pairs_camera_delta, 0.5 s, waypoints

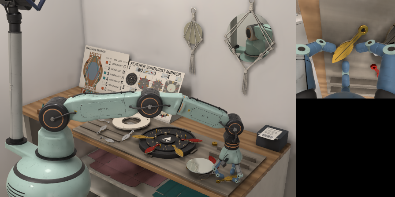R 347 338 1609, 2 93 37, -48 -32 82, 46, tips 0 -31 132, 26 16 133, -27 15 132. Base. Camera 950, -2 -92 -38

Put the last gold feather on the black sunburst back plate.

position x=+0 y=+5 z=+2 rotation rx=+0.0 ry=+0.1 rz=-0.1 grip=-7 thumb thumb_x=+0 thumb_y=+3 thumb_z=+0 index index_x=-4 index_y=-3 index_z=+0 middle middle_x=+4 middle_y=-2 middle_z=+0 | base forward=+0 left=+0 turn_left=+0.0
